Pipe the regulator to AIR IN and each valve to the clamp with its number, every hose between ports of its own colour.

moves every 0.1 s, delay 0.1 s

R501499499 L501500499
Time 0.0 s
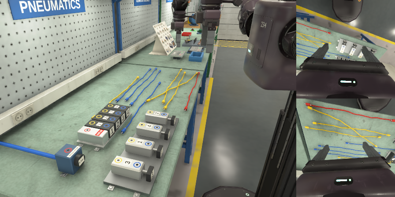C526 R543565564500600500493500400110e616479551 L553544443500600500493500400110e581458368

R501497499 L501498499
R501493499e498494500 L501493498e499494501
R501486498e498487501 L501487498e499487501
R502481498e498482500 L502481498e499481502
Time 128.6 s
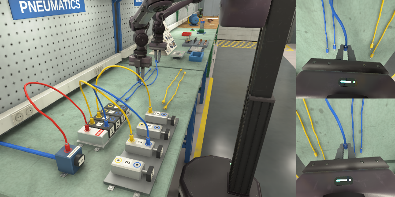C526 R513602606493599489406497533012e582498633 L492601521499600509596503471012e511501449

R485486468471504513500 L534485545529498494500
R484486468472506513500 L540486544530496494500
R483486472473508513500 L547487540530494494500
R482488477474511512500 L553489533530493494500
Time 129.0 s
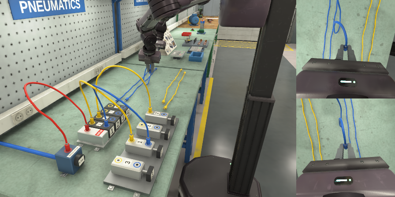C526 R506595593473583451409496542012e592503636 L508595540505586551598506479012e517508435

R482491486478514510500 L555491519528491494500
R484494495482515507500 L553494504524489494500
R489496502488513505500 L542497495518491495500
R494498503493509503500 L528499491512494496500
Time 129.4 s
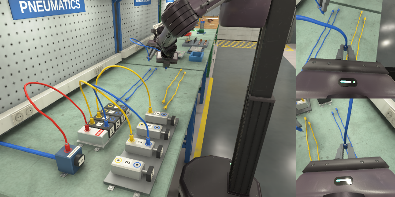C526 R499592590454564438420500560012e599509637 L530592545502563578600504495012e529518420

R497500503497505501500 L514500494506497498500
hold
hold
R500500499 L501501499
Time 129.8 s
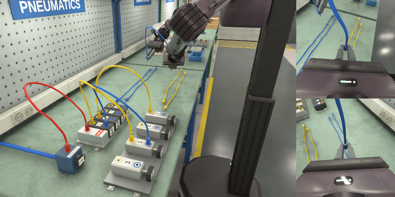C526 R498592591450561439423501564012e600510637 L533592544500558581600502498012e532519418

hold
hold
hold
R502499498 L502500499
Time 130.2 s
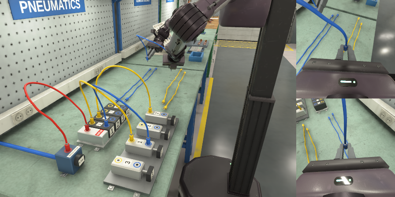C526 R498592591450561439423501564012e600510637 L533592543500558581600502498012e532519418

R501499498
L501500499
hold
hold
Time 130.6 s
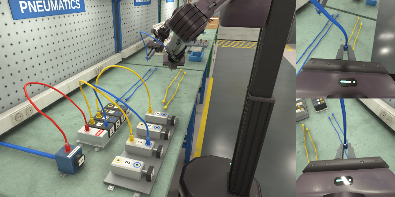C526 R498592591450561439423501564012e600510637 L533592543501558581600502498012e532519418

B500500502
B500502509
B500505522
B499507535
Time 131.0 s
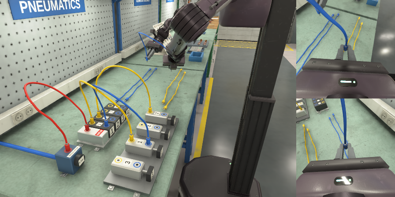C526 R495592587452561437421501561012e595510635 L532592540498559581600502501012e534519414

B499509546
B499512556
B498514564
B498515569
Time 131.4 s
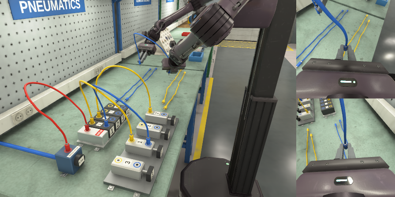C526 R483593559464561430412501547012e574510625 L527592520485558580598502518012e551519397

B498515572
B498515574
B498514573
B498514570
